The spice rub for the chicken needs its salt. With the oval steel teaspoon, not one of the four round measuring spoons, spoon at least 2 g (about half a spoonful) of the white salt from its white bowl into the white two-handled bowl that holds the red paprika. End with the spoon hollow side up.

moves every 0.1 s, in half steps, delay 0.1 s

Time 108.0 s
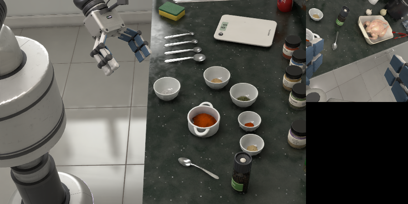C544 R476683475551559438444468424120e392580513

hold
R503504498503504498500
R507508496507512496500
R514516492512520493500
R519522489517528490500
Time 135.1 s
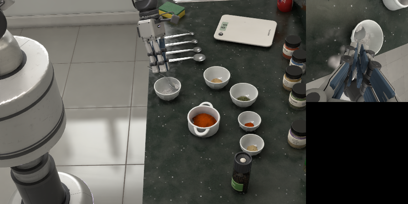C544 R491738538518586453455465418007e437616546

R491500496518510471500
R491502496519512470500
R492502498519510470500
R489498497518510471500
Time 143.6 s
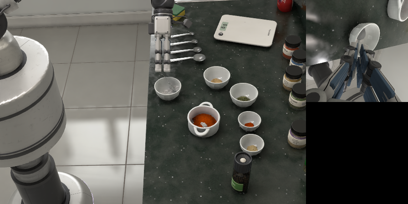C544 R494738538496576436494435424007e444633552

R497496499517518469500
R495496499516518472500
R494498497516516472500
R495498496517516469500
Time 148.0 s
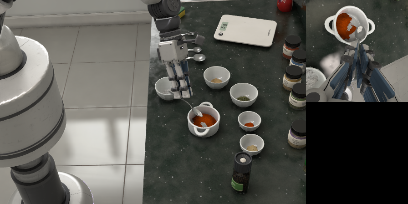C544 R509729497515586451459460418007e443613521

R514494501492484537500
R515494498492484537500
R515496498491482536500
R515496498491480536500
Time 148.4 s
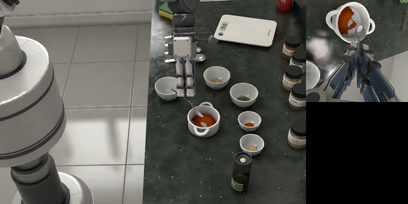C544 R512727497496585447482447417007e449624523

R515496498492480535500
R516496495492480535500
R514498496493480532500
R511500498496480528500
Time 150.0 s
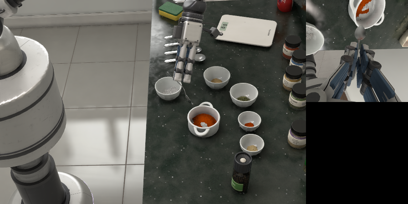C544 R507721508480578441520445419007e452631529

R430496594505500509500
R431502592505500509500
R442508578505500509500
R458514559505500509500
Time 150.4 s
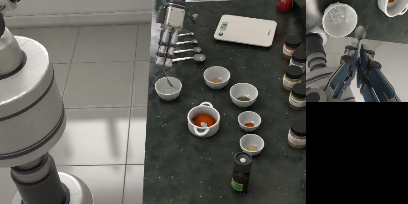C544 R494720527476579443524448418007e446625539

R479512531504500507500
R493504511
hold
hold
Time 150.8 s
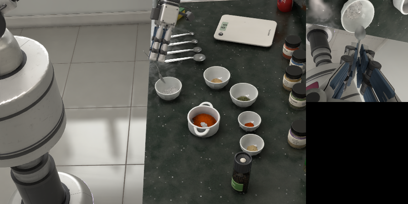C544 R490722533473579445526451417007e445625542

hold
R500500500
R500502500
R495514496
R490528494
R489540493
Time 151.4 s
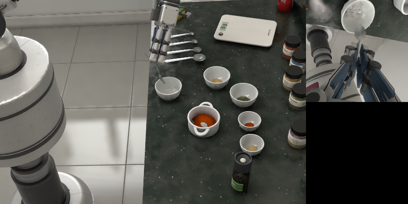C544 R490723532473579445526450417007e445625542

R492544495
R496542498
R498538501
R502528508
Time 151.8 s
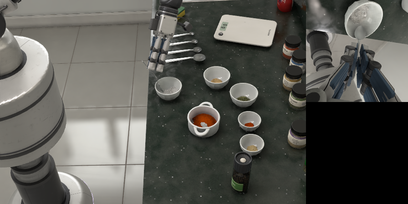C544 R488731531473579445526450417007e446628543

R505518516
R508510518499500498500
R511508519498500497500
R515506517497500495500
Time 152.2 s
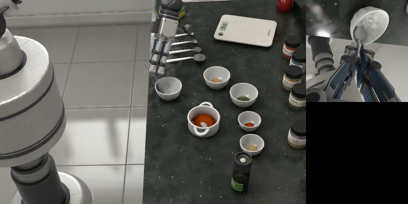C544 R489735534473579444525450417007e448632545

R515504517496500493500
R515504514492500491500
R514506512490500487500
R514508508491500484500
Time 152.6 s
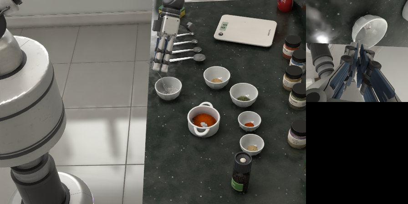C544 R492736537477578441522446419007e448635547

R513508506492502482500
R512504505494506478500
R509502504495510473500
R505500504498514469500
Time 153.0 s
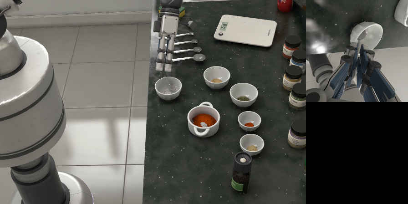C544 R495737538486577438513439422007e447636550

R500500504501516467500
R499500503506518466500
R498500501510518469500
R496500498512518470500
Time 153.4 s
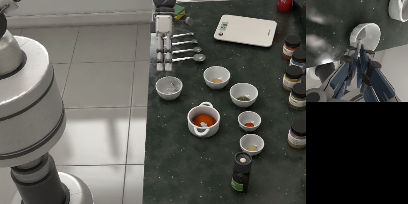C544 R495737539497580440490440421007e444631550

R495500499514516469500
R494500497514516469500
R494498497517516469500
R494500497517516469500
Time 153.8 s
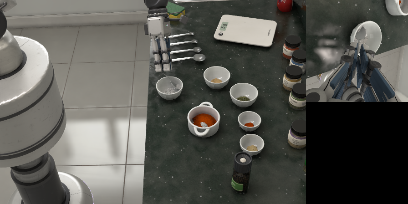C544 R494737538508584447469451418007e441623548

R494500497518514468500
R492502498517514469500
R494500497519512470500
R491500496519512470500
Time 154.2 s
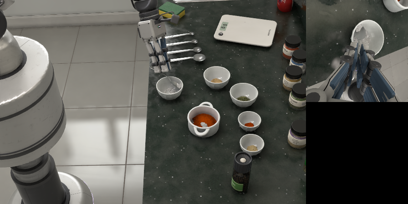C544 R493738538521587456453470417007e437615545

R491500496519512470500
R491500496519512470500
R490500494518510471500
R484496496508506470500
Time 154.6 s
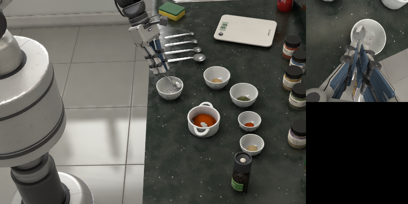C544 R491738537537586465443491418007e434610543

R480490498496504470500
R480486502488502472500
R484486500489502477500
R489492497
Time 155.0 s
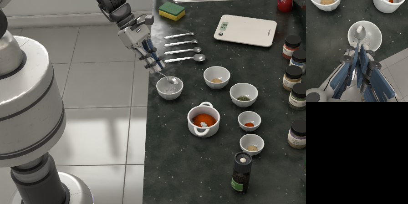C544 R487736537551577463441501420007e431609546

R496498498497500495500
hold
hold
hold
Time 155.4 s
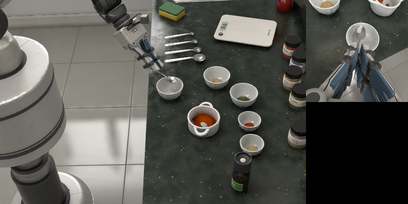C544 R487735536554574461440501420007e430609548

hold
hold
R507496484502500499500
R515494466
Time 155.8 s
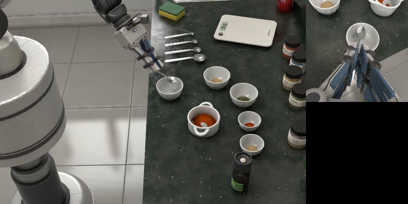C544 R487735536554574461440501420007e430609548

R526490438
R537488420
R542490410
R544494405
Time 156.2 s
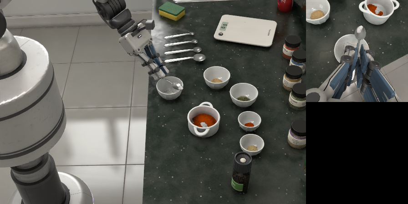C544 R492733524555575462441502420007e433608540

R544498409497500506500
R542496417495498515500
R536492435491498524500
R532488451490498531500
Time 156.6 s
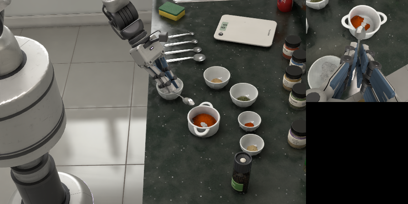C544 R500733507550577460441497419007e437608527

R531490461490496534500
R531492461490494531500
R526492469489492532500
R519490484490492534500
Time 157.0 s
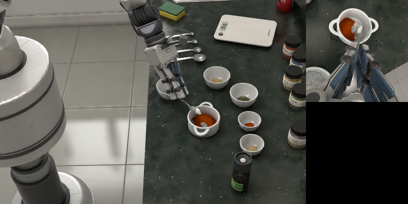C544 R506731498534583456445479419007e439609521

R515490498489490537500
R513492502490488538500
R514492501490486538500
R514492501490484538500
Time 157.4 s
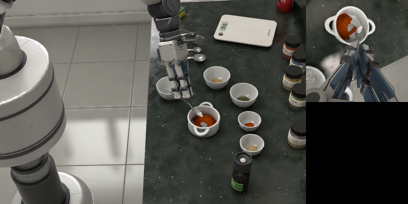C544 R509729497515586452458462418007e443613521

R514494501490484538500
R513494499490482538500
R514496496491482536500
R514494496492480535500
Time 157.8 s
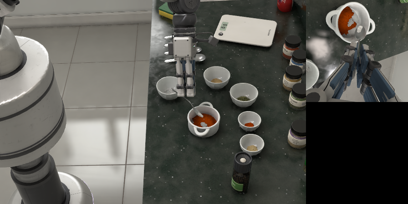C544 R512728497498585447480448417007e448621522

R515496498492480535500
R515496498492480535500
R515500498493480532500
R512498497496480528500
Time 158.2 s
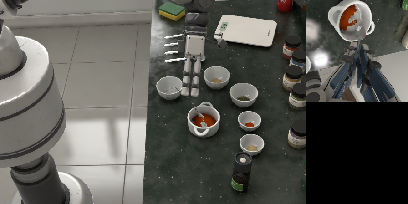C544 R515727497486581443503442418007e453632524

R508500498497488518500
hold
hold
hold
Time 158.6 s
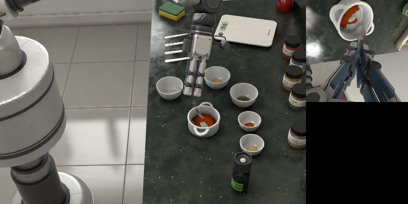C544 R516727496481578440515442420007e456639525

hold
hold
R489488516499498498500
R475476536496498498500
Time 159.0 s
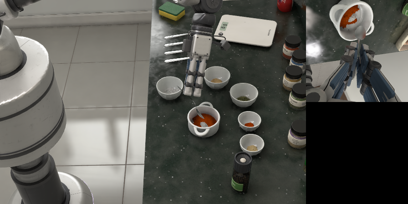C544 R516727496482578440515442420007e456639525

R455470566495498496500
R440480584495500496500
R431490596495500496500
R431498599496500498500
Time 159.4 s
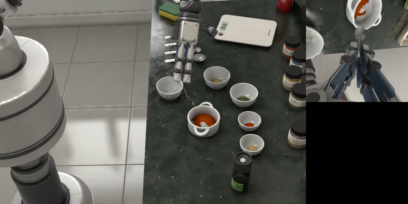C544 R507722509485577437514439422007e451630531

R432502598496500498500
R435508594496500498500
R446514578495498496500
R458520559496498498500
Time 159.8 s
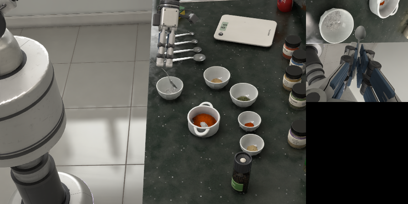C544 R494723528487575435514436424007e444624543

R477516532497500499500
R490508511
hold
hold
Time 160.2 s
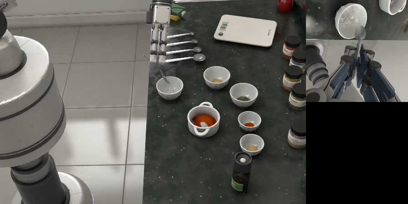C544 R490725534488574433513435425007e442625548

hold
R501514495
R500526488
R498540485
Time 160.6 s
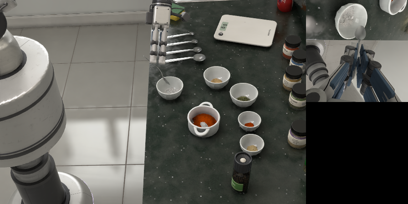C544 R490727533488574434513435425007e442625548

R500542488
R499542494
R502536499
R504528502
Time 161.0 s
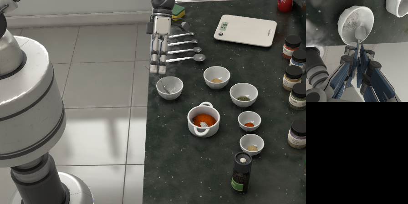C544 R490735531488574434513435425007e445629548

R509522504499500498500
R516514507
R518506510
R515502514499500498500
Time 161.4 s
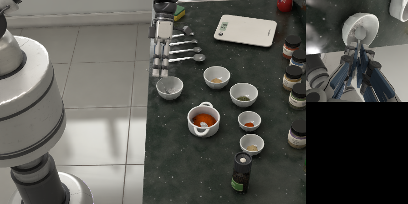C544 R492738532488574433513434426007e446634549

R513502518498498497500
R510504522495498491500
R507506524495500487500
R505502520499506482500
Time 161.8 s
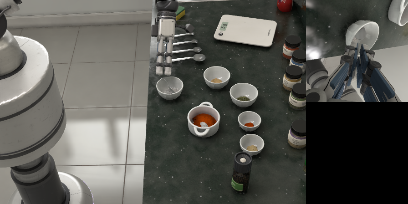C544 R495739536492572432511432427007e446637551

R507496517507512480500
R509492511513516479500
R506492506516518476500
R502494503517518474500
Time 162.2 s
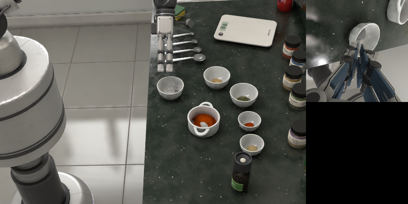C544 R496738539496576435496435424007e445635552

R498494501517518474500
R496496498516518472500
R496498498516516472500
R495498496518514471500
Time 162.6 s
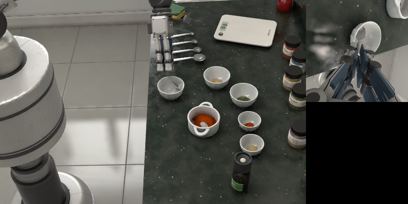C544 R496738539504583444475447419007e443626549

R494498497518514471500
R494500497518514471500
R494502497517514469500
R494502497517512469500
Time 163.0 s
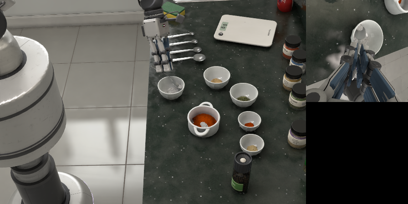C544 R495738538516587453458463417007e439618546

R492500498518512471500
R491500496518510471500
R491502496518510471500
R491500496518510471500
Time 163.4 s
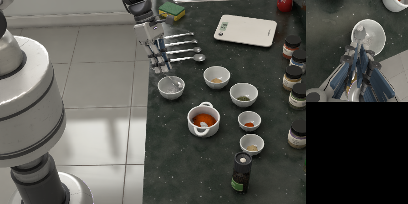C544 R493738538531587462447483417007e435612544

R491498496516510472500
R486492496507506473500
R481490499495502473500
R481488499489500474500
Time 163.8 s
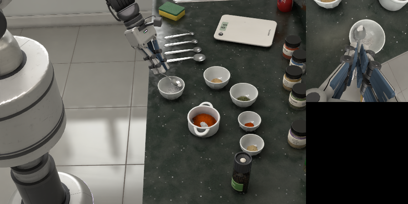C544 R491737537545583467441500419007e433609543

R483488498491502480500
R491492496493502488500
hold
R500500500
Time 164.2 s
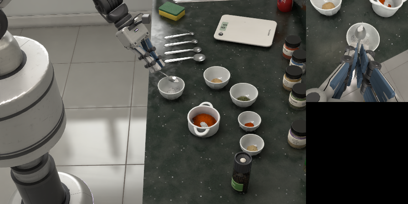C544 R488735537555574462441502419007e430609548

hold
hold
hold
R507498484502500499500
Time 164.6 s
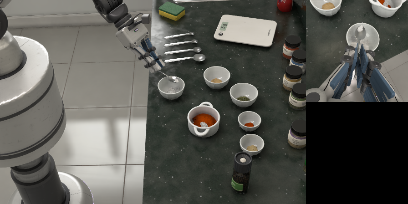C544 R488735537555574461441502419007e430609548

R514494464
R525490436
R534488420
R540490409
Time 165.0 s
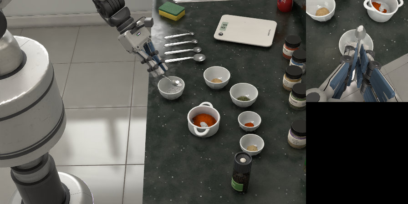C544 R491734528555574462441503419007e432608543

R539494405
R540496409497500506500
R539496417495498515500
R536494435492498526500
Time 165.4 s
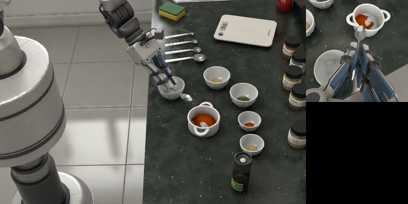C544 R499733511553576462441500419007e436607530

R531490450490496531500
R530488459490496534500
R528490460489494532500
R524492470489492532500
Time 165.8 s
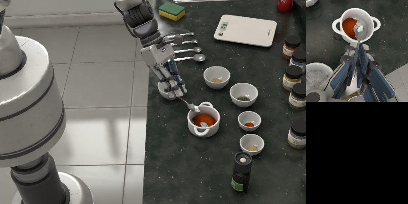C544 R505731500537583458444484419007e438608522

R519492484490492534500
R515490498489490537500
R513492502490488538500
R514492501490486538500
